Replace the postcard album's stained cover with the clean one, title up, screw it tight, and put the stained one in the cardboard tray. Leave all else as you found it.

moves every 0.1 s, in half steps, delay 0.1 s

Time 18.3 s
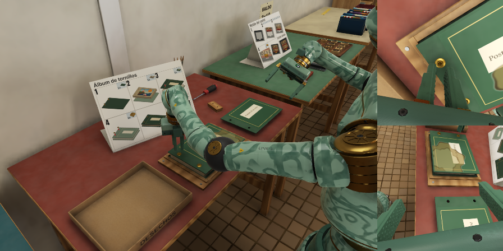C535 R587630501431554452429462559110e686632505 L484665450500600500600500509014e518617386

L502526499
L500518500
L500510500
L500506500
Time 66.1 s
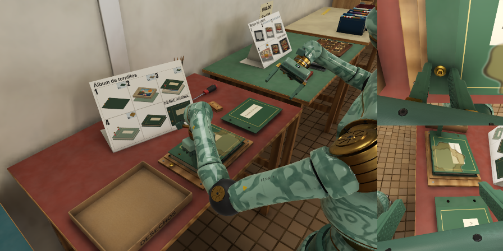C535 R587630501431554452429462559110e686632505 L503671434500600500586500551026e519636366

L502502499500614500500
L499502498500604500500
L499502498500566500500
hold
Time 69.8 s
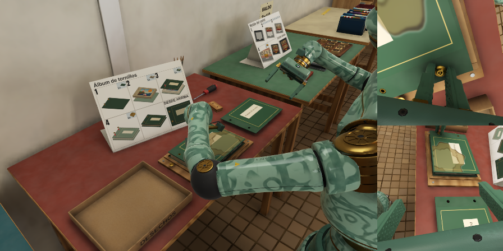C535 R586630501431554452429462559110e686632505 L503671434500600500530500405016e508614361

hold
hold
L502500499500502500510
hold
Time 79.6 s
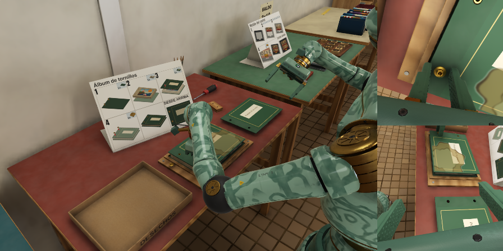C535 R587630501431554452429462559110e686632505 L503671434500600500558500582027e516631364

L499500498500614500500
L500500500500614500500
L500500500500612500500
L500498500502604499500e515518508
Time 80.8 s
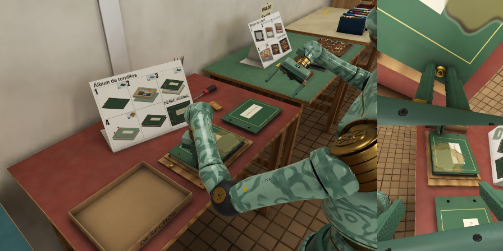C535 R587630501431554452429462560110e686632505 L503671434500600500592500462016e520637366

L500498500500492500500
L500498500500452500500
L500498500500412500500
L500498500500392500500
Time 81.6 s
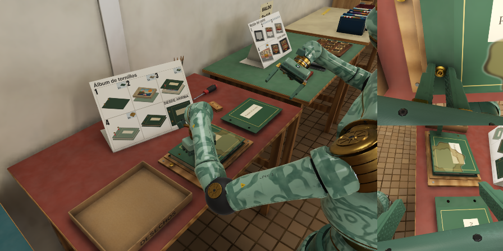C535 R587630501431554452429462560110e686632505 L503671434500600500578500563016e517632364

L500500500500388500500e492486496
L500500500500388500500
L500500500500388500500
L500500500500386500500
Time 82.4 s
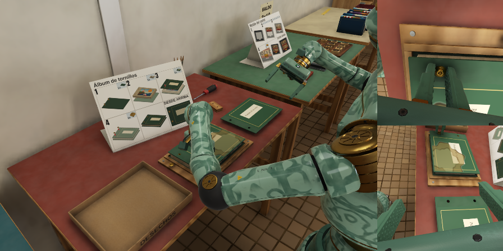C535 R587630501431554452429462560110e686632505 L503671434500600500430500571016e513625363

L502500499500388500500
L501500497500388500500e495488497
L501500497500386500500
L502500499500386500500
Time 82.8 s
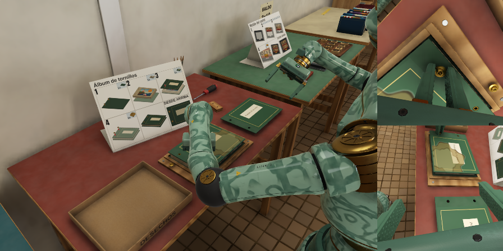C535 R587630501431554452429462560110e686632505 L503671434500600500400500495016e511622362

L502500499500388500500
L502500499500388500500
L502500499500388500500
L502500499500388500500e496490501
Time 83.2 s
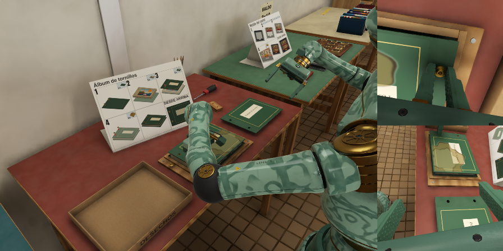C535 R587630501431554452429462559110e686632505 L503671434500600500437500423016e509618362

L502500499500388500500
L502500499500386500500
L502500499500394500500
L502500499500434500500
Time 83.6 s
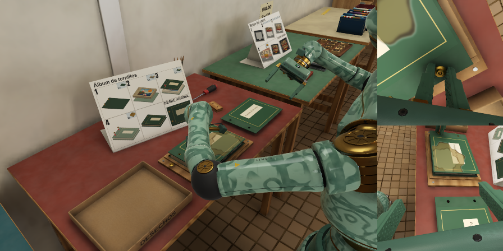C535 R587630501431554452429462559110e686632505 L503670434500600500515500401016e508615361

L502500499500476500500
hold
hold
L502500499500502500510
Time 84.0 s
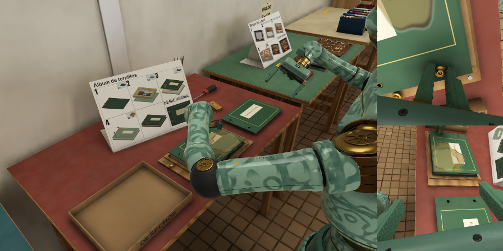C535 R587630501431554452429462559110e686632505 L503670434500600500534500406016e508614361

hold
L500498500500508500500
L500498500500546500500
L500498500500588500500
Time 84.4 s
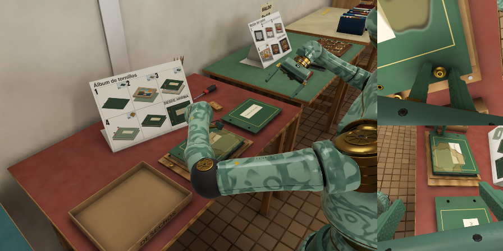C535 R587630501431554452429462560110e686632505 L503671434500600500528500404026e508614361

L502500499500610500500
L501500497500614500500e506522500
L500498500500612500500
L500500500500612500500
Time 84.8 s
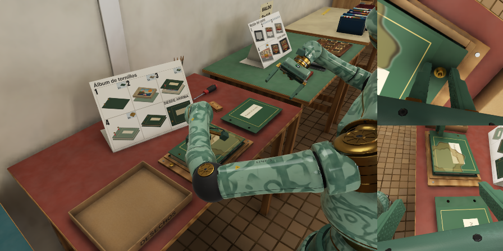C535 R587630501431554452429462560110e686632505 L503671434500600500451500413026e509617361

L500500500500612500500
L499500498500612500500
L499498498500612500500
L502500499500614500500e509520503
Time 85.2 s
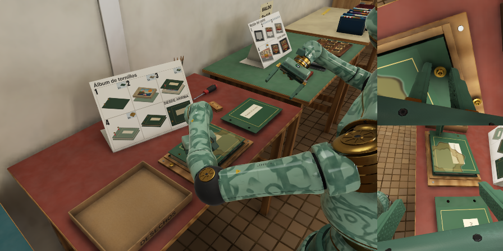C535 R587630501431554452429462559110e686632505 L503671434500600500403500478026e510620362

L502498499500614500500
L500500500500612500500
L500500500501612502500
L500500500500612500500
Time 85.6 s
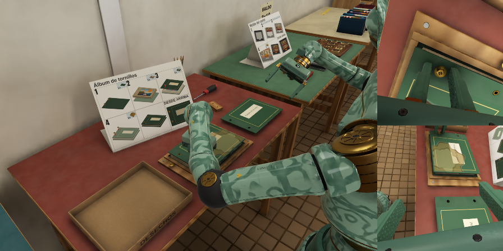C535 R587630501431554452429462559110e686632505 L503671434500600500418500558026e512624362

L499498498500612500500e509520503
L500498500502612499500
L502500499502614499500
L499500498501614502500
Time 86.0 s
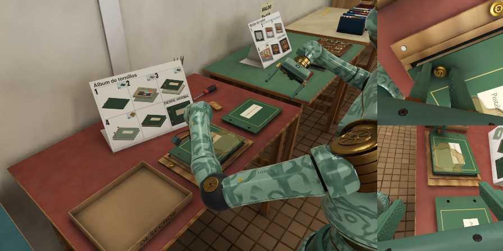C535 R587630501431554452429462560110e686632505 L503670434501600500488500599026e514627363

L499500498501612502500
L502498499500612500500e513520507
L502500499500612500500
L500500500500612500500
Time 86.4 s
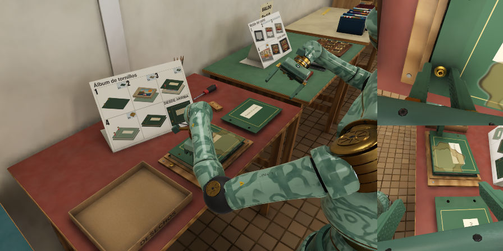C535 R587630501431554452429462559110e686632505 L503671434500600500566500575026e516631364

L500498500500612500500
L500498500500614500500e515518508
L500500500502614499500
L502500499502604499500
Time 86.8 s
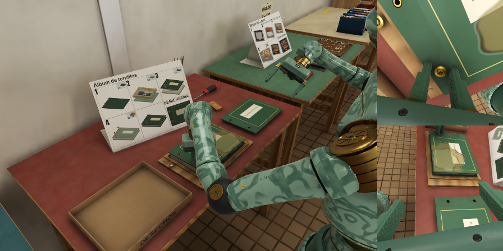C535 R587630501431554452429462559110e686632505 L503671434500600500600500501026e518634365

L501500497501566502500
hold
hold
hold
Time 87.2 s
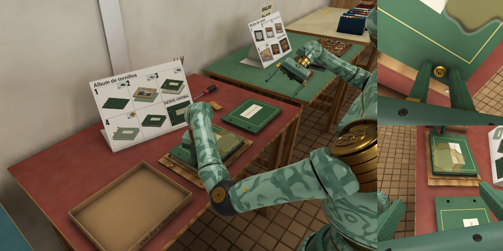C535 R587630501431554452429462559110e686632505 L503671434500600500592500462026e520637366

L500498500500500500474
hold
hold
hold
L500498500500474500500
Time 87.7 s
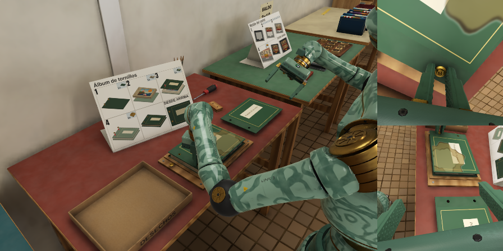C535 R587630501431554452429462559110e686632505 L503671434500600500592500462017e520636366

L500498500500430500500e493492498
L500498500500398500500
L500498500500390500500
L500500500500388500500
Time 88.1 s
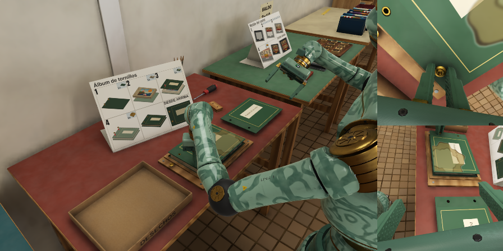C535 R587630501431554452429462559110e686632505 L503671434500600500600500505017e518635365

L500500500500388500500e490486495
L500500500500388500500
L500500500500386500500
L500500500500386500500
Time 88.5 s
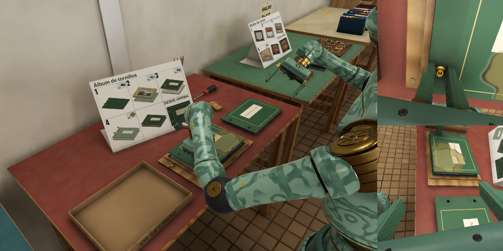C535 R587630501431554452429462559110e686632505 L503671434500600500564500577017e516631364

L500500500500388500500e492488496
L500500500500388500500
L500500500500388500500
L499500498500388500500
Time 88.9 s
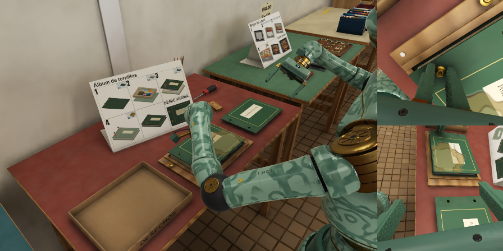C535 R587630501431554452429462560110e686632505 L503671434500600500485500599017e514628363

L499500498500386500500
L499500498500386500500e495488497
L501500497500388500500
L501500497500388500500
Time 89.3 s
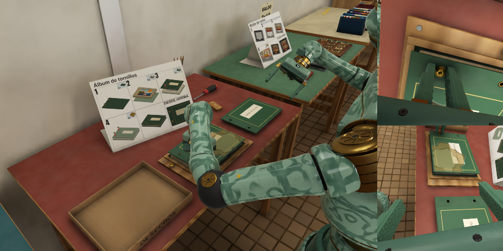C535 R587630501431554452429462560110e686632505 L503670434500600500416500555017e512624362

L501500497500388500500
L501500497500388500500
L502500499499386498500
L502500499499386498500e496488501
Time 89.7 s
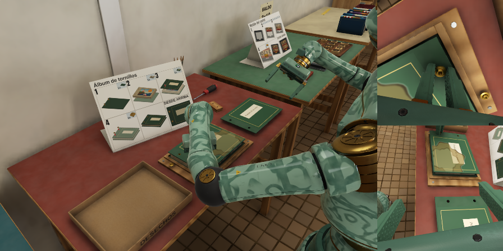C535 R587630501431554452429462560110e686632505 L503670434499600500403500475017e510620361

L501500497499388498500
L502500499500388500500
L502500499500388500500
L502500499500388500500
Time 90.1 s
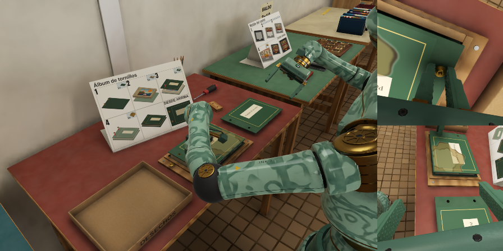C535 R587630501431554452429462559110e686632505 L503670434500600500454500411017e509617361

L502500499499388498500
L502500499499412498500
L502498499500456500500
L502496499
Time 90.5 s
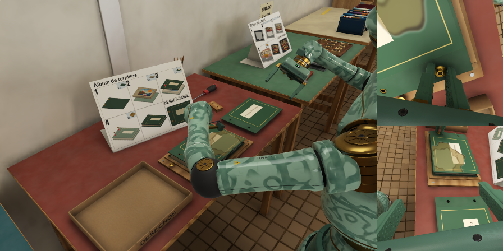C535 R587630501431554452429462559110e686632505 L503670434500600500529500404017e508613362

L502490499
L502490499
L502494499
hold
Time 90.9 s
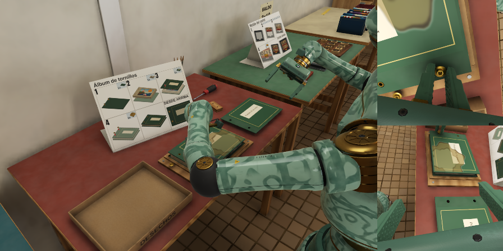C535 R587630501431554452429462559110e686632505 L503669434500600500534500406017e508612361

hold
L497494499500496500500
L494490500500490500500
L483490499500480500500
L472490498500474500500
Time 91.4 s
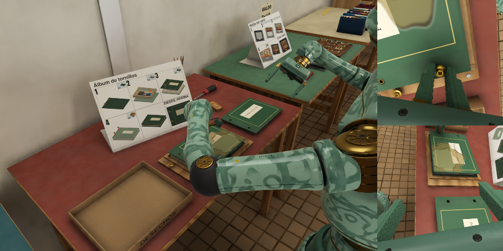C535 R587630501431554452429462559110e686632505 L502668434500600500537500407017e508612361

L460492500500470500500e499498503
L454496500500466500500e500500506
L454502500501464502500
L454506500501466502500
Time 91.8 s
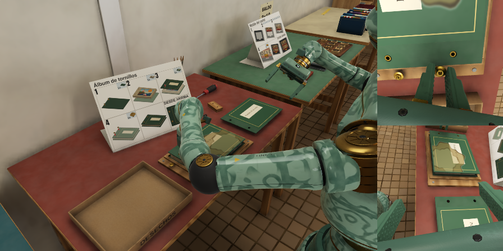C535 R587630501431554452429462560110e686632505 L495667434501600500557499418017e507611362

L462516499501472502500
L472524498501478502500
L485532498500486500500
L493534498
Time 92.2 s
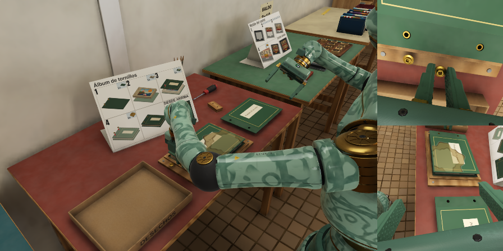C535 R587630501431554452429462560110e686632505 L486670434500600500573500432017e508611364

L497528499
L500520500501500502500
L502512499
hold
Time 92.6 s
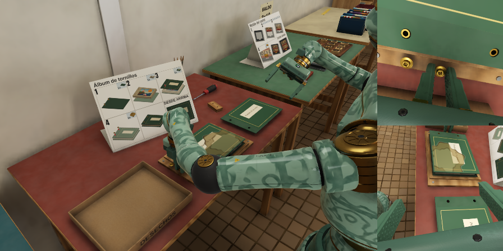C535 R587630501431554452429462559110e686632505 L485676434500600500575500434017e509614365

L499502498
hold
hold
L500502500500500500510
hold
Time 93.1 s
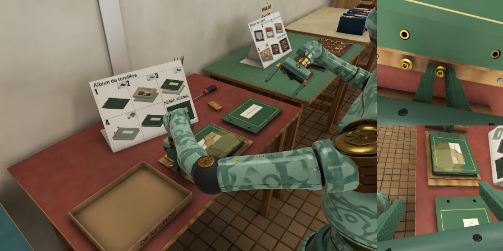C535 R587630501431554452429462559110e686632505 L485677434500600500575500434017e509615365

hold
hold
R502498499500500500460 L502492499
R502498499500500500460 L501482497
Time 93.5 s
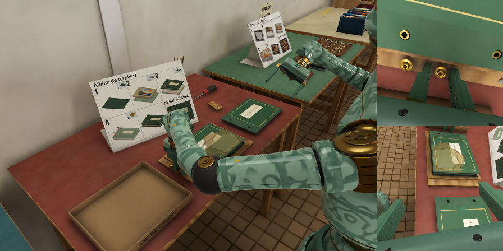C535 R587630501431554452429462560110e686632505 L485677434500600500575500434027e509615365

R500500500500500500460 L499462498500504500500
L500440500500512500500
L500434500500518500500
L500442500500518500500
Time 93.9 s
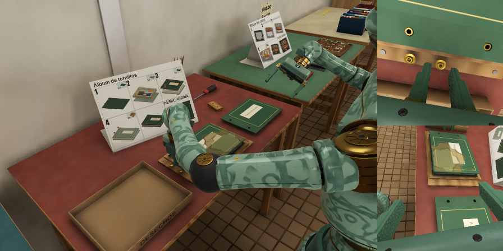C535 R586630501431554452429463559110e686632505 L485670434500600500572500431027e508611364

R501498497500500500460 L500460500500536500500
R501498497500500500460 L500482500499570498500
R500498500500500500468 L502496499499592498500
L501500497500600500500
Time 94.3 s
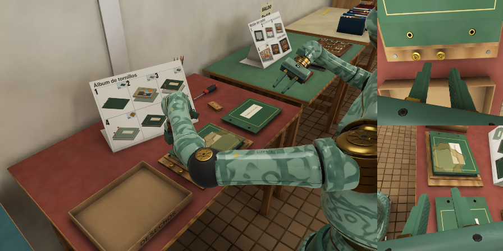C535 R587630500431554452429463560030e686632505 L485661434500600500547500412027e507608364

L499500498501602502500
L500500500500600500500
L502500499500600500500
R502500499 L502500499500602500500
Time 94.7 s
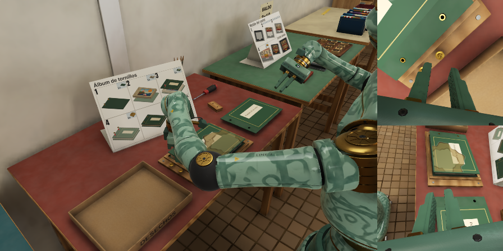C535 R586630501431554452429463560014e686632505 L485661434500600500475500403027e508611365

L500498500500602500500
L500498500500600500500
L500500500501600502500e508520504
L500500500501602502500
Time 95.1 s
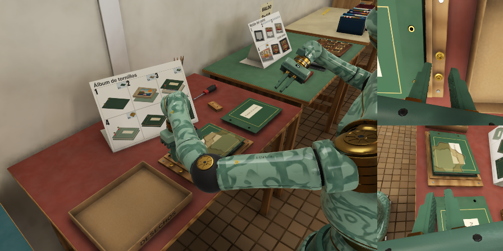C535 R587630501431554452429463560014e686632505 L485661434500600500416500446027e508613365

L501500497500602500500
L501500497500600500500
L504498499501580502487
L508498500502542508500
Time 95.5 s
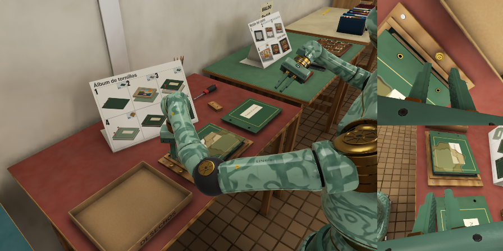C535 R587630501431554452429463560014e686632505 L485661433500600500402500518027e510617366

L514498498506514513500
L524498495512508519500
L532498494514508525500
L538498494517510526500
